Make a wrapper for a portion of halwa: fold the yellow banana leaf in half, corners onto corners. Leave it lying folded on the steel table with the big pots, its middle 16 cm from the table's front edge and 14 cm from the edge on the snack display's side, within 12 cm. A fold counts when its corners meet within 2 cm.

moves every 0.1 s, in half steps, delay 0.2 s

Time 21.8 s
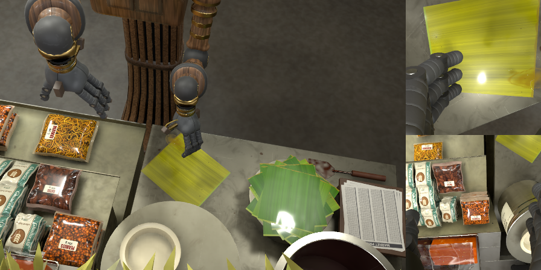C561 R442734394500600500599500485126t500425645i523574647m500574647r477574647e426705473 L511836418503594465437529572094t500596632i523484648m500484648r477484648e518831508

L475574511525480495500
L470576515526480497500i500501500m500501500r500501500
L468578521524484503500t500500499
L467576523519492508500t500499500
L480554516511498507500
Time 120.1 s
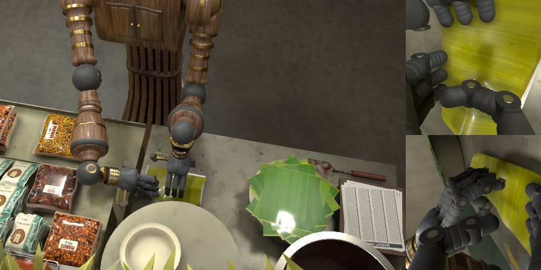C561 R492848390595533502467594512036t500517625i523567649m500570648r477573647e425822473 L505858394494593462515538591000t500478610i523462647m500462647r477462647e519855483

L556476500496500500500
L555496498
L545518497504500500500t500500501
L527532495506500501500
L511538495504500498500
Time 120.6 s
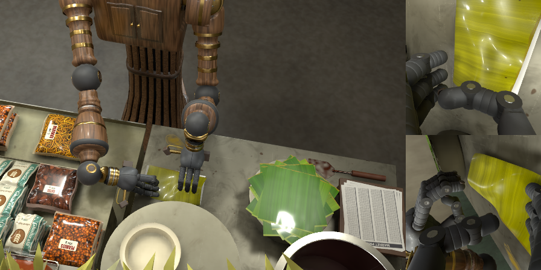C561 R492848390594533502467594512036t500517625i523567649m500570648r477573647e425822473 L518852394494591460514540590000t500478609i523462647m500462647r477462647e535854482

L500538498504500498500t500500502
L498536498506500499500t500500501
L500532496t500500499
L500530496504500500500
L500528498
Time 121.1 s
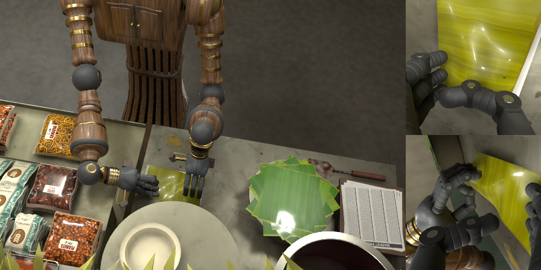C561 R492848390595533502467594512036t500517625i523567649m500570648r477573647e425822473 L520862394495594465515535592000t500478611i523462647m500462647r477462647e535856484

L500526500
L500520500
hold
Lt500500501
hold
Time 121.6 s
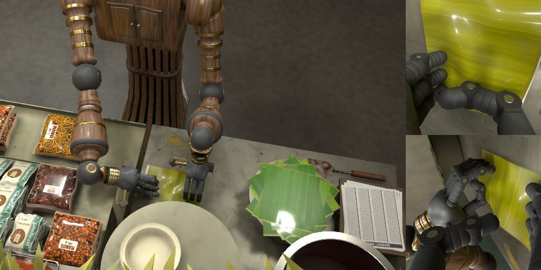C561 R492848390594533502467594511036t500517625i523568649m500570648r477573647e425822473 L520867393494593465515536592000t500478609i523462646m500461647r477461647e536857486

hold
Lt500500502
Lt500500501
Lt500500499
hold
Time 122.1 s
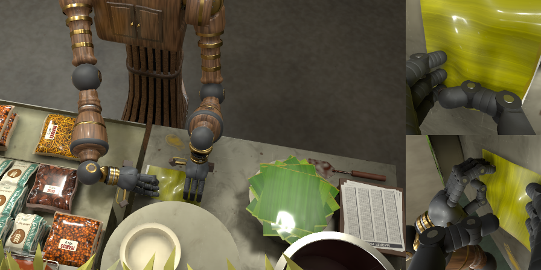C561 R492848390595533502467594511036t500517625i523568649m500570648r477573647e425822473 L520867393494593464515536592000t500478611i523462646m500461647r477461647e536857486

hold
hold
hold
hold
L498496498t500500501
L498482496
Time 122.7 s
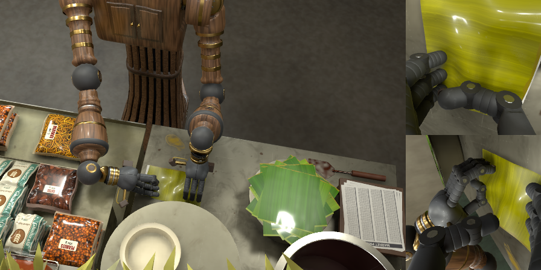C561 R492848390595533502467594511036t500517625i523568649m500570648r477573647e425822473 L520867393494593464515536592000t500478609i523462646m500461647r477461647e536857486

L499482486t500500501
L500494478t500500502
L500506482t500500501
L499516488t500500499
L501520494
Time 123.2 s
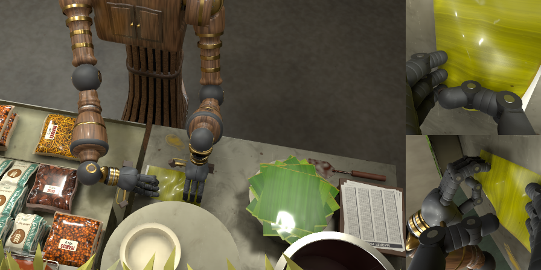C561 R492848390595533502467594512036t500517625i523567649m500570648r477573647e425822473 L520865390495594466515534593000t500478611i523462646m500462647r477462647e534854482

R500502500 L502518498
R502488500500500502500 L502514500
R500474498500500504500
R486476497501500506500
R472486497501498508500 Lt500500501
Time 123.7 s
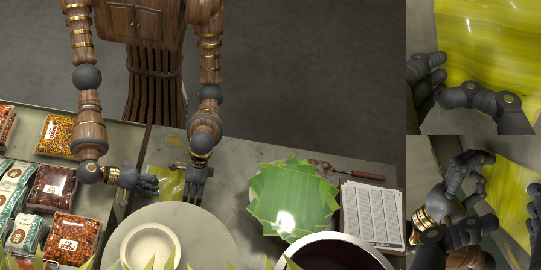C561 R492846390594534502466594511039t500517625i523572647m500573647r477574647e426822474 L520867389494593465515536592000t500478609i523462646m500461647r477461647e535855483

R466500498501496512500
R472510499501496512500 Lt500500501
R484514498501498508500t500500499 Lt500500502
Lt500500501
Lt500500499
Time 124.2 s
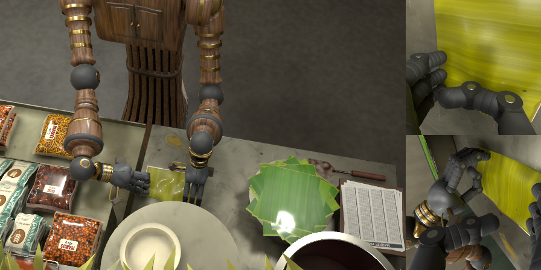C561 R485845390591542504458590511039t500517625i523573647m500574647r477574647e423822473 L520867389494593464515536592000t500478610i523462646m500461647r477461647e535855483

L500502498500500500500
hold
hold
hold
hold
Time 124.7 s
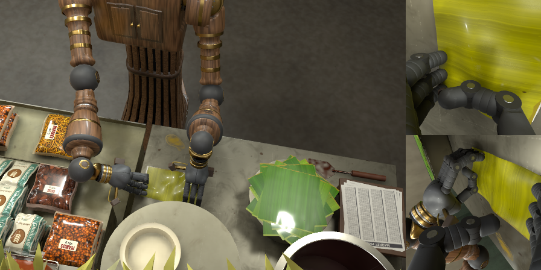C561 R485846390590543505457590511039t500517623i523573647m500574647r477574647e423822473 L520867389494593464515537592000t500478609i523462646m500461647r477461647e535855484

Lt500500501
hold
Lt500500501
Lt500500502
R500504500 Lt500500501
R498510500500500502500 Lt500500499
R498514498500500504500
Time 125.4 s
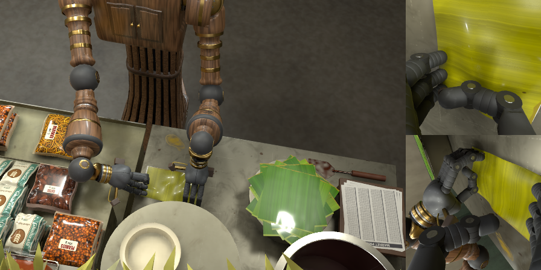C561 R485846390590543505457590511039t500517624i523573647m500574647r477574647e423822473 L520867389494593464515537592000t500478611i523462646m500461647r477461647e535855484

R500518498
R500516500500500502500 L500498502502500500500
L498488502506500499500
R502510500 L488482503506500499500
L465484504t500500501
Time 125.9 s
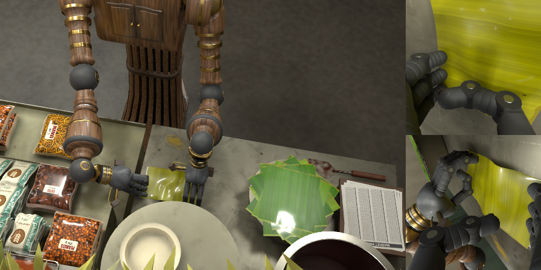C561 R484848390589545504455589511037t500517624i523568649m500572648r477574647e423821472 L520867389494593465515536592000t500478609i523462646m500462647r477461647e534855482

L451492505
L447502506t500500501
L457510506t500500502
Rt500500501 L477518504t500500501
L494518501t500500499
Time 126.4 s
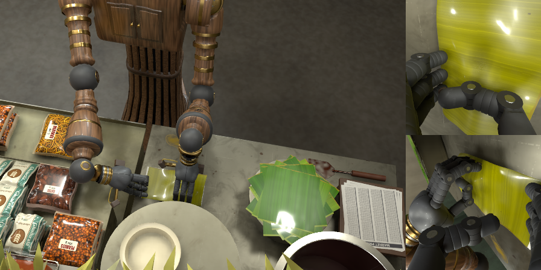C561 R484849390589545504455588511036t500517624i523567649m500571648r477574647e423821472 L509864391495594467515534593000t500478610i523462647m500462647r477462647e522855483

hold
Lt500500498
L498504498
hold
hold
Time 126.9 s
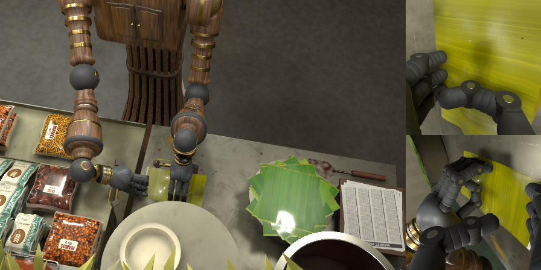C561 R484849390589545504455588511036t500517625i523567649m500571648r477574647e423821472 L507867391495594466515534593000t500478609i523462647m500462647r477461647e521856484

R500500498500500500500 L500500498500500500500t500500501
hold
R500502500 Lt500500502
Lt500500502
Lt500500501
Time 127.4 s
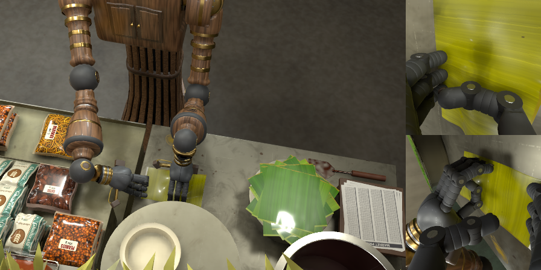C561 R484848389589546504454588510038t500517625i523569649m500572647r477574647e423821472 L507867391495594466515534593000t500478610i523462647m500462647r477462647e521856484

Lt500500499
Lt500500498
hold
L500502500498500500500
L500510502486500503500
L500516502475500505500
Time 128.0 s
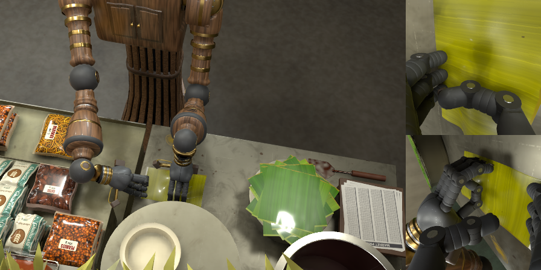C561 R484848389589545504454588510038t500517625i523569649m500572647r477574647e423821472 L507867391495594465515535593000t500478609i523462647m500462647r477462647e521856484

L502520502469500505500t500500501
L502520500472500503500
L500516500484500502500t500500502
L500510498
L502494496502500500500
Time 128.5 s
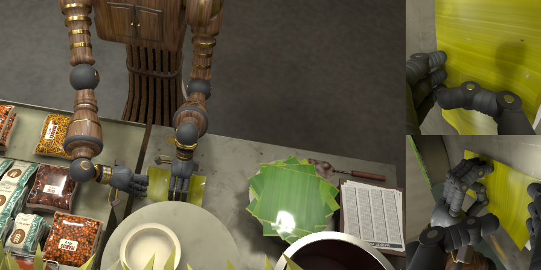C561 R484848390589545504454588510038t500517625i523569648m500573647r477574647e423821472 L507869391491583445513555582000t500476609i523462647m500462647r477461647e524863497

L511474495504500498500t500502500
L529458493
Rt500500499 L549456493502500500500
L559472492
L557488490502500500500
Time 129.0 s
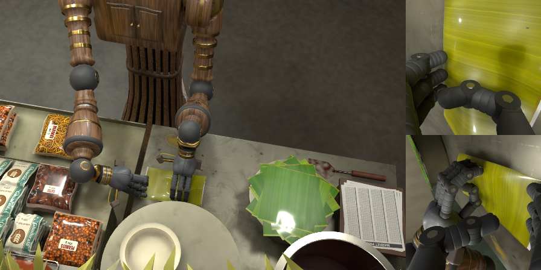C561 R484848389589545504454588510038t500517625i523568649m500572647r477574647e423821472 L511862390492584447513554583000t500478609i523462647m500462647r477462647e531860491

L533496493
Lt500500501
hold
Lt500500501
Lt500500502
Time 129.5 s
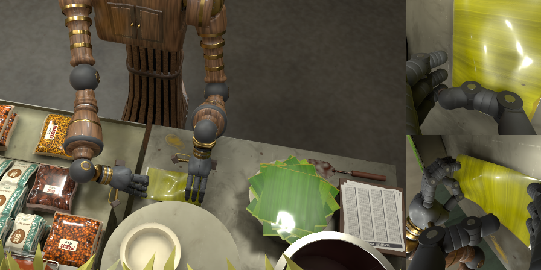C561 R484848389589546504454588510038t500517624i523569648m500572647r477574647e423821472 L521860389492585448513553584000t500478610i523462647m500462647r477462647e540858489

L502506500t500500501
L508520499498500500500t500500499
L510534497496500500500
L508538499494500501500t500500498
L504534502
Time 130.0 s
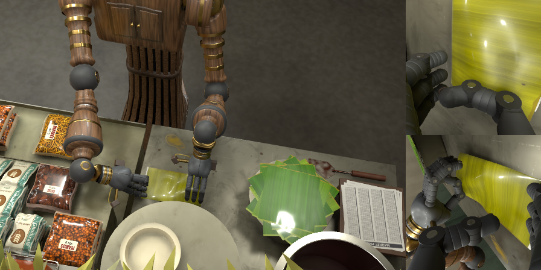C561 R484848389589545504454588510038t500517624i523569648m500572647r477574647e423821472 L522863389492585447513553583000t500478610i523462647m500462647r477462647e541859492

L502526502496500500500
L500520502496500500500
L500520502t500500501
L500520500498500502500
L500520498t500502504
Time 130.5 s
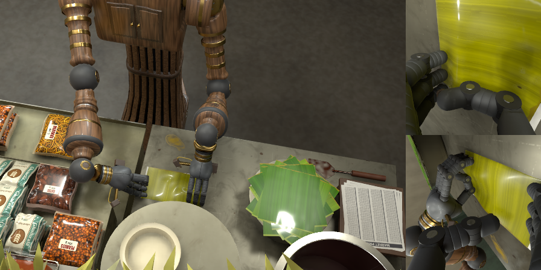C561 R484848390589545504454588510038t500517624i523569648m500573647r477574647e423821472 L523868389491582444513557581000t500476607i523462647m500462647r477462647e542861496

L498516498
L494498497500500500500
L486482499500500500500t500502501
L470480501t500502499
L461492506
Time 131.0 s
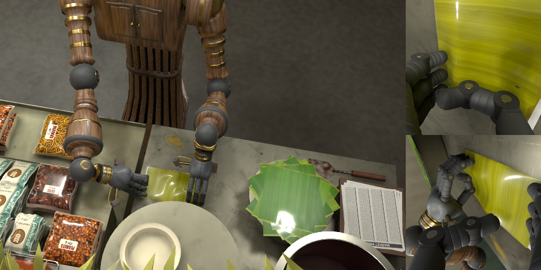C561 R484848389589546504454588510038t500517624i523569648m500572647r477574647e423821472 L522868389491583445513556582000t500477610i523462647m500462647r477462647e541861495

L469512507
L484524502
L494524499
L498522500t500500501
hold
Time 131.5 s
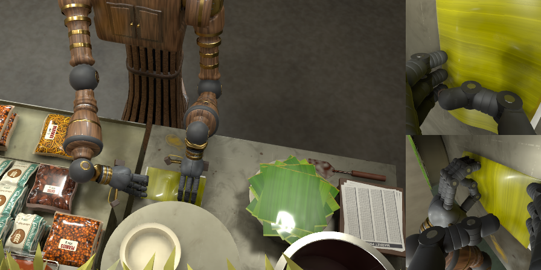C561 R484848390589546504454588510038t500517624i523569648m500573647r477574647e423821472 L515868390491582444513557581000t500478608i523462647m500462647r477462647e533863496

L498516498t500501503
L500498498t500502504
L498476500
L491444509t500501500
L484424522
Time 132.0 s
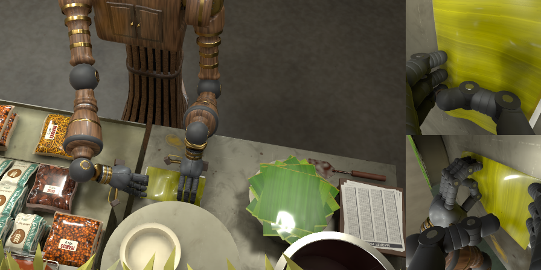C561 R484848389589546504454588510038t500517624i523569648m500573647r477574647e423821472 L515867391491583445514556582000t500478610i523462647m500462647r477462647e533862495

L478422536498500500500
L475430544496500502500
L477446544492500501500
L482464536492500501500
L492482519t500500501
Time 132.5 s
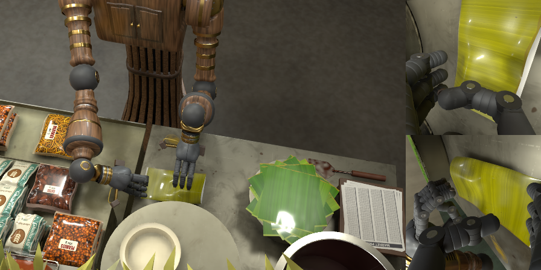C561 R484848389589546504454588510038t500517624i523569648m500572647r477574647e423821472 L509848399491581442513559580000t500478609i523462647m500462647r477462647e526862494

hold
Lt500500502
Lt500500502
Lt500500501
L496504498502500500500t500500499
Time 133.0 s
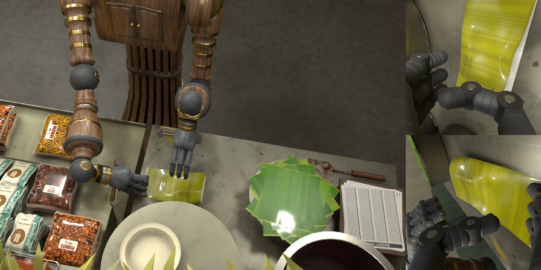C561 R484848389589546504454588510038t500517624i523569648m500572647r477574647e423821472 L508845403490579440513561578000t500478610i523462647m500462647r477462647e524862495

L480522484512500497500t500500498
L461540472524498497500
L455548469527498495500
L459552470527500495500
L467554468523500496500
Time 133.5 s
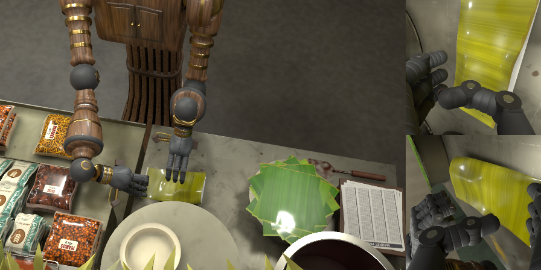C561 R484848389589546504454588510038t500517624i523569648m500572647r477574647e423821472 L502851399492586450513551585000t500478609i523462647m500462647r477462647e513859490

L475554471518500498500t500500501
L484544484512500499500
L494532495t500500502
L500532498502500500500
L500532498
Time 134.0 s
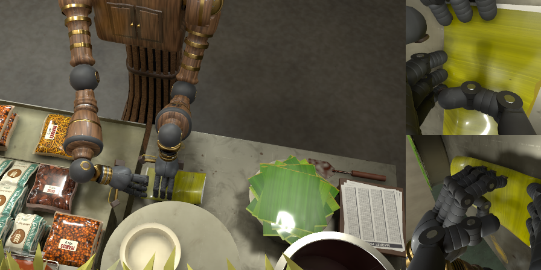C561 R484848389589546504454588511037t500517624i523569649m500572647r477574647e423821472 L495865393495594466514535593000t500478610i523462647m500462647r477462647e508855486

L500528500t500500499r500501500
Lt500500498
hold
L502520496
L502500496
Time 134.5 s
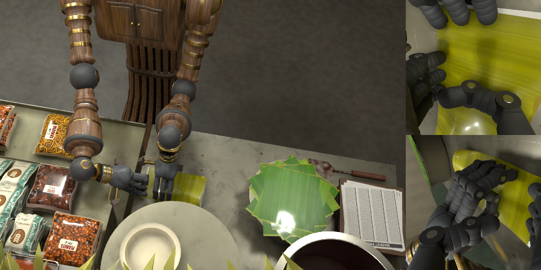C561 R484848390589545504454588510039t500517624i523570648m500573647r477574647e423821472 L495867393494593463514538592000t500478610i523461646m500460646r477460647e509856487

L510480497
L531474493502500498500t500500501
L545482495
L543502496t500500502
L530518497502500500500
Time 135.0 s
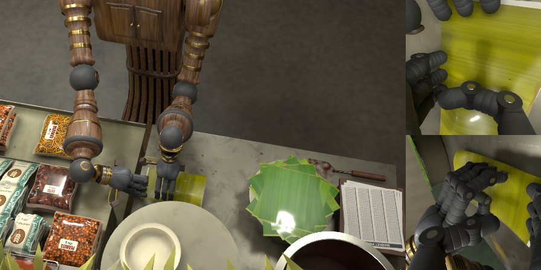C561 R484848389589545504454588511037t500517624i523568649m500572647r477574647e423821472 L499864392495593465514536592000t500478610i523462646m500462647r477462647e514855484

L513532495
L502534496t500500499
L500528502t500500498
hold
hold
